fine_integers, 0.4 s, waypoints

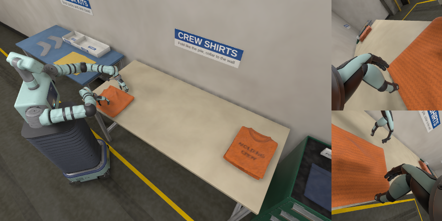R 394 77 105, -1 0 -100, 100 2 -1, 50, tips 13 8 105, 18 70 106, 4 71 105. L 574 215 95, 0 0 -100, -65 76 0, 50, tips 13 -8 104, 18 -70 105, 4 -71 105. Base. Camera 698 -1112 1317, 12 63 -77, 97 -23 -3
39362,7721,10469,-22000,-22353,39,4983,1276,814,10466,1766,7015,10555,363,7098,10532,57353,21510,9508,10867,-29461,8,4990,1278,-795,10446,1760,-7020,10541,364,-7071,10517,0,0,0

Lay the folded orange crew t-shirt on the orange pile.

43605,3535,9112,-26762,-16512,34,5010,1288,781,10467,1770,7003,10551,364,7105,10527,60925,17286,8546,10887,-29496,23,5017,1291,-761,10446,1757,-7041,10542,363,-7084,10515,-13,14,0
